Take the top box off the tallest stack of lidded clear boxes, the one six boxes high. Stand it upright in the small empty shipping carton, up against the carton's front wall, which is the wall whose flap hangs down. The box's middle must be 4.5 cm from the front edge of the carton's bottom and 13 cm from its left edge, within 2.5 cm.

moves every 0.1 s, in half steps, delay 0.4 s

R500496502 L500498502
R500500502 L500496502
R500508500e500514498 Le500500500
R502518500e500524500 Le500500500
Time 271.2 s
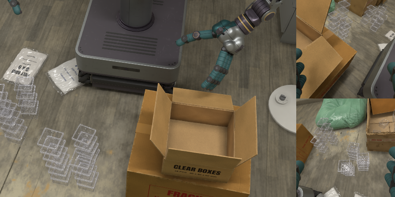C554 R351810581521562424403524493202t500381732i537616735m500616735r463616735e339645657 L572823534430567473452485586202t500620732i537383734m500383734r463383734e647655565

R502526500e500532500 Le500504500
R502528502e500534500 Le500502500
R500526502e500532500 Le498502500
R500522502 L500498500
hold
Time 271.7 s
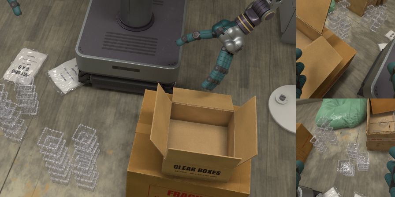C554 R351812581521562424403524493202t500381732i537616735m500616735r463616735e339647656 L571823535431567473452485586202t500620732i537383734m500383734r463383734e648655566

R500498500
hold
hold
hold
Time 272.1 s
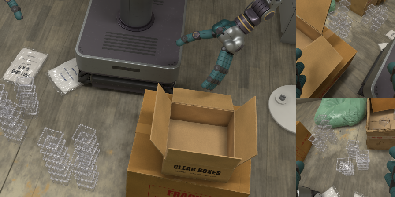C554 R352818581521562424403524493202t500381732i537616735m500616735r463616735e339654657 L572823535431567473452485586202t500620732i537383734m500383734r463383734e648655566

L498496500t500499500i500501500m500501500r500501500
L489482495504500498500t500494500i500506500m500506500r500506500
L476462489507502495500t500488500i500512500m500512500r500512500
L459436477513502488500t500489500i500512500m500512500r500512500
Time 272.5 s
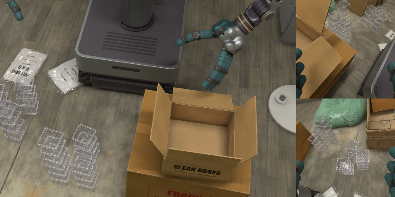C554 R351819581521562424403524493202t500381732i537616735m500616735r463616735e339654657 L571823534430567473452485586202t500620732i537383734m500383734r463383734e648655566

L444420471516504486500t500490500i500511500m500511500r500511500
L431412466518504484500t500493500i500511500m500511500r500511500
R500498502 L429416465518504484500t500494500i500511500m500511500r500511500
L429422467516502486500t500494500i500511500m500511500r500511500
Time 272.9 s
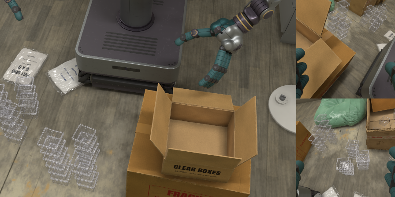C554 R351819581521562424403524493202t500381732i537616735m500616735r463616735e339654657 L569819533432569475452483586190t500611732i537392735m500392735r463392735e646651564

R500496502 L433430466514502486500t500493500i500511500m500511500r500511500
L435438468513502488500t500492500i500511500m500511500r500511500
L435444468511502489500t500491499i500511500m500511500r500511500e376428463
L438452469509502489500t500491499i500511500m500511500r500511500
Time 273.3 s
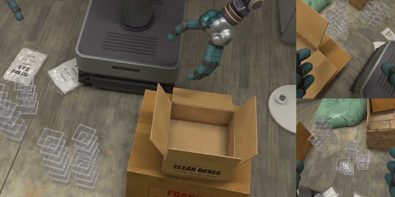C554 R351819581521562424403524493202t500381732i537616735m500616735r463616735e339654657 L556803527440579485450478584168t500602733i537406735m500406735r463406735e631628555

L438456469509502489500t500491499i500512500m500512500r500512500
L438458469507500491500t500490500i500512500m500512500r500512500
L436462470507500489500t500490500i500510500m500510500r500510500
L436466470505498489500t500489500i500505500m500505500r500505500
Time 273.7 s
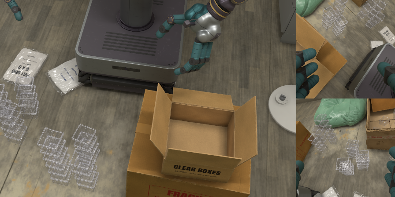C554 R351819581521562424403524493202t500381732i537616735m500616735r463616735e339654657 L543791520448585492448476582146t500593732i537419735m500419735r463419735e610611548

L432468468505498489500t500489500i500503500m500503500r500503500
L431474466505498489500t500489500
L425476465503498490500t500499500i500502500m500502500r500502500
L418480460500496488500t500490500i500507500m500507500r500507500
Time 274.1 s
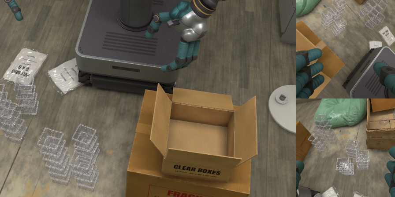C554 R351819581521562424403524493202t500381732i537616735m500616735r463616735e339654657 L531784514454589496445475580122t500582732i537432735m500432735r463432735e588600545

L410484459500494488500t500497500i500501500m500501500r500501500e358492506
L400492454499494488500t500493500i500502500m500502500r500502500e352504508
L395500453497492488500t500499500i500497500m500497500r500497500
L395510451495490489500
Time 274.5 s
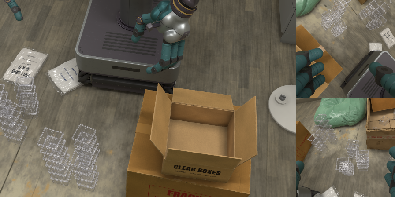C554 R351819581521562424403524493202t500381732i537616735m500616735r463616735e339654657 L516779507460592498442476578111t500574732i537434735m500434735r463434735e564594544

L395518451493488491500
L395528453489488493500
L398538454487488494500
L402546456485486496500
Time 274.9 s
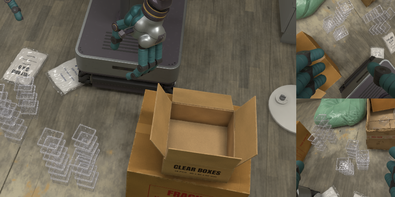C554 R351819581521562425403524493202t500381732i537616735m500616735r463616735e339654657 L497779498468595497436480574104t500568732i537436735m500436735r463436735e536594546

L404552458484484498500e429564499
L410560459480484500500e452568490
L415566462480484501500e475572479
L423570465480482502500e511578458
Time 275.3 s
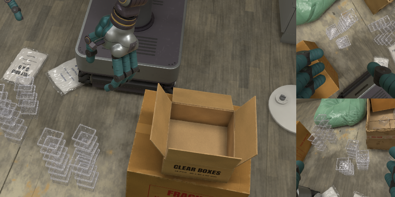C554 R351819581521562425403524493202t500381732i537616735m500616735r463616735e339653657 L476785487474596491429487569105t500568732i537435735m500435735r463435735e512602549

L427572467478482505500e554584435
L440568471481484506500e590592416
L447566476483484506500e606602412
L446570472481484508500e604626416
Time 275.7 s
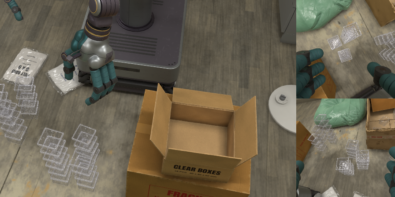C554 R351819581521562425403524493202t500381732i537616735m500616735r463616735e339653657 L458798479477595479421495562105t500568732i537435735m500435735r463435735e496616550

L442584471479482513500
L440592471478482515500
L446594472478480515500
R500496502 L457586479480484515500
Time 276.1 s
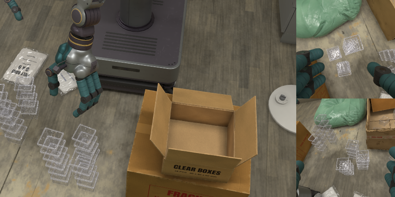C554 R351819581521562424403524493202t500381732i537616735m500616735r463616735e339653657 L445812473480592465415501552105t500568732i537435735m500435735r463435735e501632541

L468574484481486512500
L480554488483490512500
L487538494487494510500
L498518496
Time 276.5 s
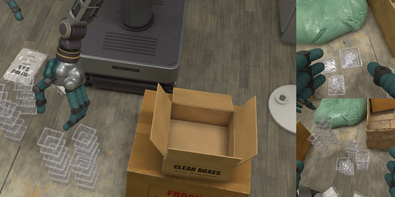C554 R351819581521562425403524493202t500381732i537616735m500616735r463616735e339653657 L433831467481585451409502540105t500568732i537435735m500435735r463435735e506660534

hold
R502496500 L506498499
hold
hold
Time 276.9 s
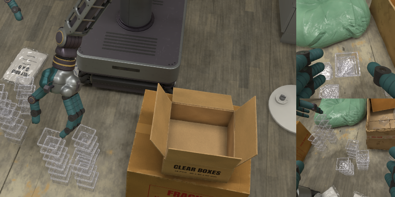C554 R351819581521562425403524493202t500381732i537616735m500616735r463616735e339653657 L428842465480579443406501534105t500568732i537435735m500435735r463435735e505679537

hold
hold
L504492501
hold
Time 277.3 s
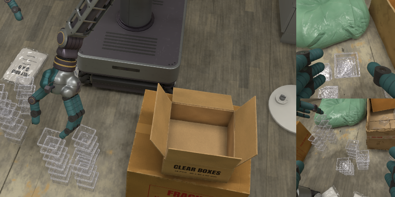C554 R351819581521562424403524493202t500381732i537616735m500616735r463616735e339653657 L428842465479579442406500535105t500568732i537435735m500435735r463435735e506681536

hold
hold
hold
L495510495504500500500
L488528485506500497500
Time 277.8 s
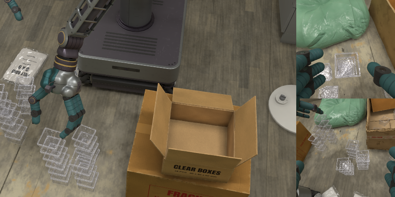C554 R351819581521562424403524493202t500381732i537616735m500616735r463616735e339653657 L428842465479579442406500535105t500568732i537435735m500435735r463435735e507681536

L485544478510502497500
L485548476510502497500
L488548471508502497500
L489548475
L493542479
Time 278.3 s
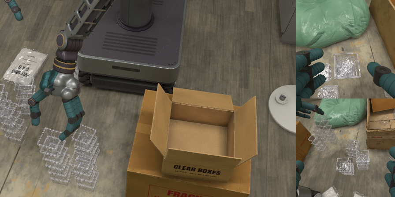C554 R351819581521562424403524493202t500381732i537616735m500616735r463616735e339653657 L427845463479580444406500535105t500568732i537435735m500435735r463435735e505684538

L496534484
L499522488498500502500
L499514492
L499504494
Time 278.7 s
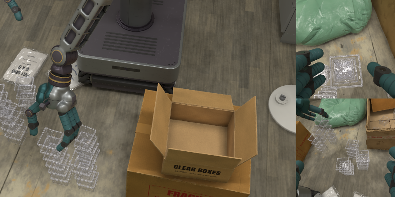C554 R351819581521562425403524493202t500381732i537616735m500616735r463616735e339653657 L425856458481584450407500536105t500568732i537435735m500435735r463435735e499696544

hold
L502496502
hold
hold
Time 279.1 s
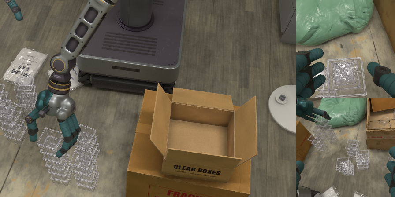C554 R351819581521562424403524493202t500381732i537616735m500616735r463616735e339653657 L424862455481584450407500536106t500568732i537435735m500435735r463435735e499707549

Lt500494500i500506500m500506500r500506500
Lt500489500i500511500m500511500r500511500
Lt500488500i500512500m500512500r500512500
Lt500488500i500512500m500512500r500512500
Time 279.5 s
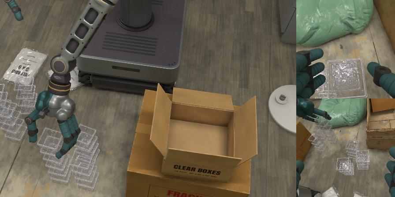C554 R351819581521562424403524493202t500381732i537616735m500616735r463616735e339653657 L424863455480584449407500536105t500568732i537435735m500435735r463435735e499708549

Lt500488500i500511500m500511500r500511500
Lt500497500i500502500m500502500r500502500
Lt500498500i500502500m500502500r500502500
Lt500498499i500501499r500501499
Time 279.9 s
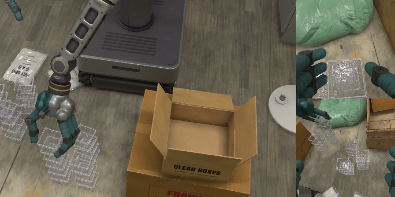C554 R351819581521562424403524493202t500381732i537616735m500616735r463616735e339653657 L424863455480584449407500536089t500560732i537443735m500443735r463443735e499708549

Lt500494499i500504499m500505499r500504499
Lt500491498i500505499m500506499r500505499
Lt500490498i500505499m500507498r500505499
Lm500507499
Lt500492499i500502500r500506500
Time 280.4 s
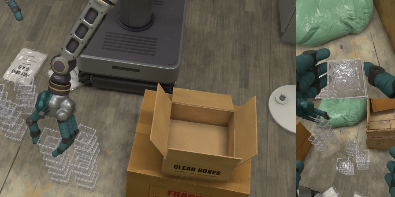C554 R351819581521562424403524493202t500381732i537616735m500616735r463616735e339653657 L424863455480584449407500536075t500553732i537452734m500450735r463452734e499708549

Lm500508499
Lr500506499
hold
hold
hold
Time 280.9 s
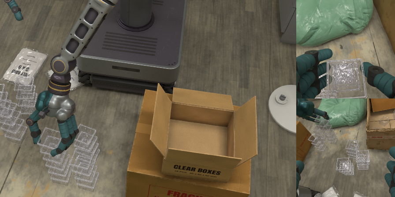C554 R351819581521562424403524493202t500381732i537616735m500616735r463616735e339653657 L424863455480584449407500536072t500550731i537457734m500450735r463453735e499708549

L502494504
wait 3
L502484504
L504472503
L512454502
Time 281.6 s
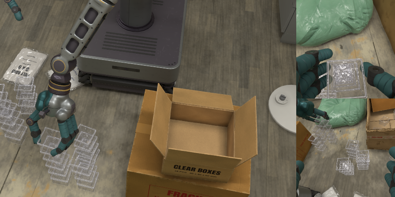C554 R351819581521562424403524493202t500381732i537616735m500616735r463616735e339653657 L424863455480584449407500536072t500551732i537457734m500450735r463453734e499708549

L523442503
L539424503
L555410503
L571402503504498498500
L577404504
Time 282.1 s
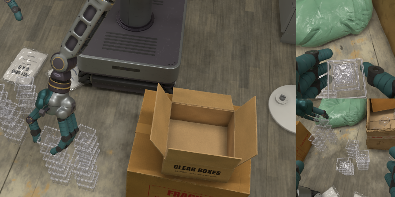C554 R351819581521562424403524493202t500381732i537616735m500616735r463616735e339653657 L424859455480584449407500536072t500551732i537457734m500450735r463453734e499702546

L583408504506496497500
L587410503
L591414503506496497500
L593416502506496497500
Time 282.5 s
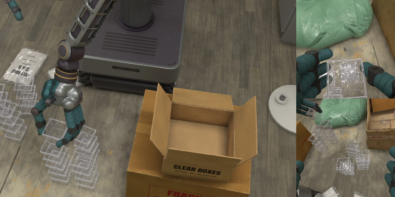C554 R351819581521562424403525493202t500381732i537616735m500616735r463616735e339654657 L433842455479583448407500536072t500551732i537457734m500450735r463453734e507680536

L595420502506494497500
L597422504
L599426504504496498500
L603430501504494498500
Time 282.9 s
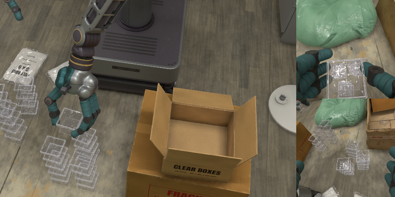C554 R351819581521562424403525493202t500381732i537616735m500616735r463616735e339654657 L449824456481583448406500534072t500551732i537457734m500450735r463453734e522659529

L605434501504494498500
L607438501504494498500
L609442502506496497500
L611446502506496497500
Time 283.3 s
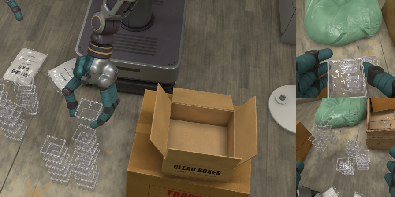C554 R351819581521562424403525493202t500381732i537616735m500616735r463616735e339654657 L467809457482584449405499532072t500551732i537457734m500450735r463453734e538641527

L613452502504496498500
L617458503504494498500
L619468503
L621474503502494498500
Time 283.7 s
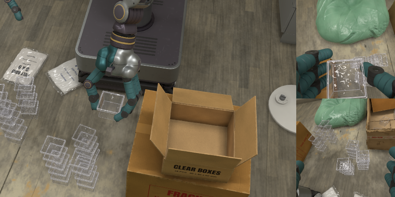C554 R351819581521562424403525493202t500381732i537616735m500616735r463616735e339654657 L488797457484585450404499529072t500551732i537457734m500450735r463453734e553627529

L623486503
L621494503502496500500
L623506503504496500500
L620518505504496500500
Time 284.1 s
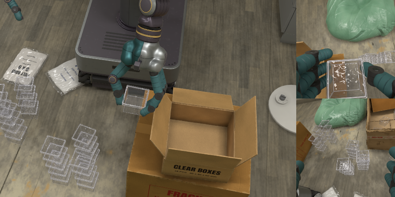C554 R351819581521562424403525493202t500381732i537616735m500616735r463616735e339654657 L510788458487586451403500526072t500551732i537457734m500450735r463453734e568617533

L615532502502496498500
L609546504500496500500
L601560503500496500500
L595570502
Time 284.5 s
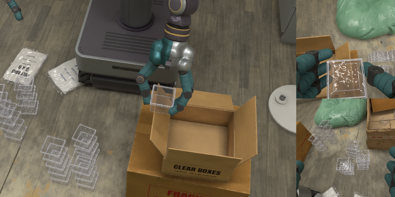C554 R351819581521562424403524493202t500381732i537616735m500616735r463616735e339654657 L534787458488587452403500524072t500551732i537457734m500450735r463453734e584614537

L581582502
L573588503
R500496502 L557584503
L545572502
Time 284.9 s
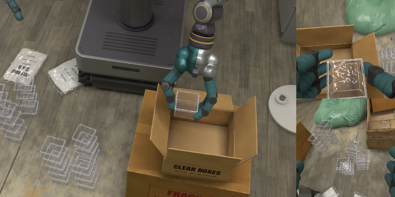C554 R351819581521562424403524493202t500381732i537616735m500616735r463616735e339654657 L556797459490587453402500521072t500551732i537457734m500450735r463453734e600621539

L531556502
L521540503
L508520501
hold
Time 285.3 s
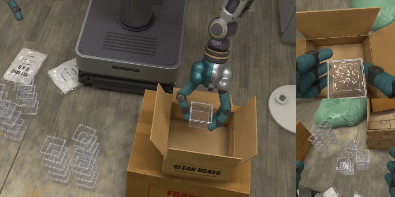C554 R351819581521562424403524493202t500381732i537616735m500616735r463616735e339654657 L571814459490588453402500521072t500551732i537457734m500450735r463453734e611638539

hold
hold
hold
L502498502
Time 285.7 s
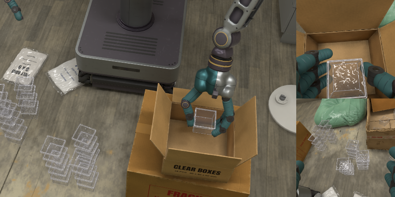C554 R351819581521562424403524493202t500381732i537616735m500616735r463616735e339654657 L575824459490588453402500521072t500551732i537457734m500450735r463453734e616648540

L502500502
L503516506
L501534510
L502560514
R502496500 L502576516498498500500
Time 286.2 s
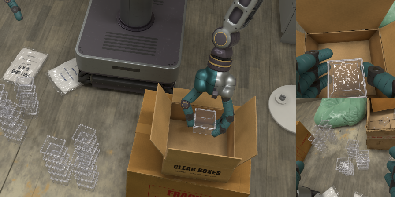C554 R351819581521562424403524493202t500381732i537616735m500616735r463616735e339654657 L575824459490587452402500521072t500551732i537457734m500450735r463453734e616648540

L502584518496498500500
L502582518
L502574514
L501568512
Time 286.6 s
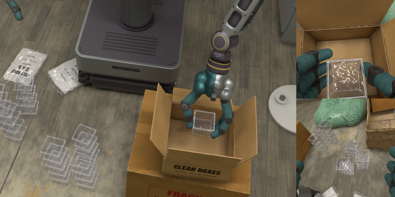C554 R351819581521562424403524493202t500381732i537616735m500616735r463616735e339654657 L575830460490588453402500521072t500551732i537457734m500450735r463453734e617654540

L501558510
L503550510
L503540508
L503532508
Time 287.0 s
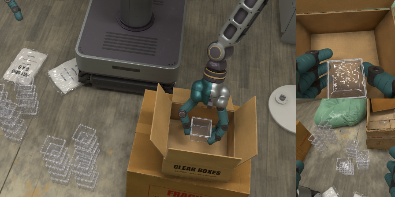C554 R351819581521562424403524493202t500381732i537616735m500616735r463616735e339654657 L575847463490587452402500521072t500551732i537457734m500450735r463453734e619672542

L499522506
L502512502
hold
hold
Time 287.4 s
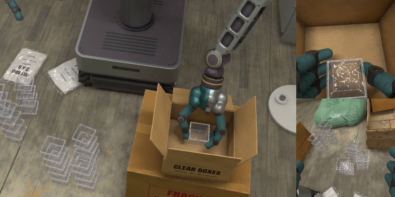C554 R351819581521562424403524493202t500381732i537616735m500616735r463616735e339654657 L576859465490587452402500520072t500551732i537457734m500450735r463453734e619683544

L500502502
hold
hold
L501504510508500499500t500495499i500499500m500505499r500504499
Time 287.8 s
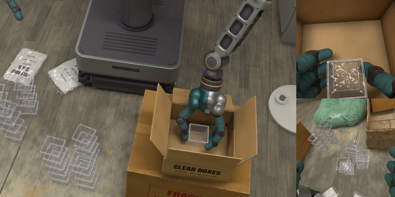C554 R351819581521562424403524493202t500381732i537616735m500616735r463616735e339654657 L576862465490587451402500520072t500551732i537457734m500450735r463453734e619687544

L502504516516500498500t500496499
L500502518522500497500t500497500i500498501m500504500r500503500
L502504518526498495500t500498500r500502500
L502502516528498495500m500503500
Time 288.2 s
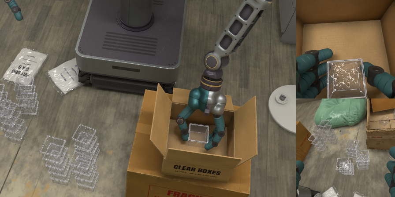C554 R351819581521562424403524493202t500381732i537616735m500616735r463616735e339654657 L576862465490587451402501520072t500551732i537457734m500450735r463453734e619687545

L502500514528500495500i500499500r500501500
L502500516527500493500t500498500
L502500516523500493500i500499500
L502498514515500492500
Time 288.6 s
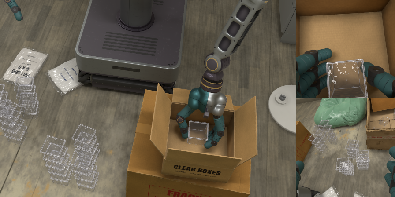C554 R351819581521562424403524493202t500381732i537616735m500616735r463616735e339654657 L576863469491592462402499520073t500552732i537455734m500450735r463453734e608680537

L506500515509500493500
L502500514505500495500
R502496502
hold
